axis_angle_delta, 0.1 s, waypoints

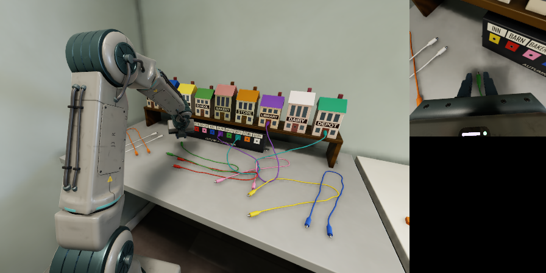R 645 26 54, 60 23 -77, 37 -93 0, 24. Base. Camera -112 -253 430, 88 19 -43, 21 -98 1

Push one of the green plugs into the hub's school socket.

position: 0.0 0.0 -0.3; rotation: 0.19 -0.07 -0.98 0.3
base: 0.0 0.0 0.0
